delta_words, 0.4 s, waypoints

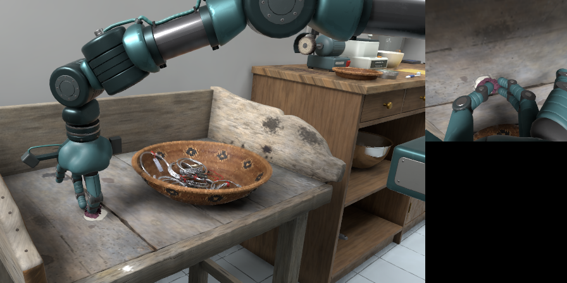R -223 363 704, 1 99 13, -54 -10 83, 7, tips 0 -14 144, 35 102 129, 12 10 147, -12 11 147, -35 102 129. Camera 384, 2 30 95, 100 -6 0

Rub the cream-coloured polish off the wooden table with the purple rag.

R left 1 down 1 near 17 tipaway 0 open 1t500500501i500500500m500500500r500500500l500500500
